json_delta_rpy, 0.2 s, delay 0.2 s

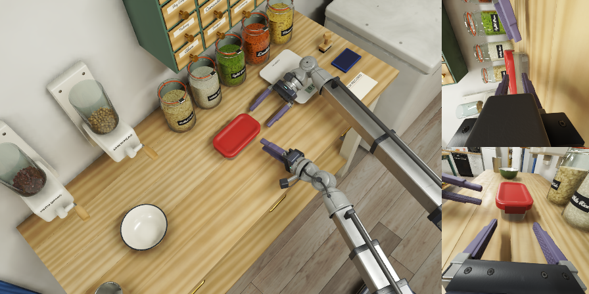R 922 -153 38, 10 94 -34, 99 -11 0, 80. L 823 -64 62, 97 0 -24, -24 0 -97, 28. Camera 396 427 1262, 39 -28 -88, -71 -70 -9

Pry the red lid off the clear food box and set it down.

{"right": {"position": {"x": 0.4, "y": 13.0, "z": -5.6}, "rotation": {"roll": -1.5, "pitch": 0.2, "yaw": 0.7}}, "left": {"position": {"x": 9.0, "y": 0.4, "z": -0.3}}}
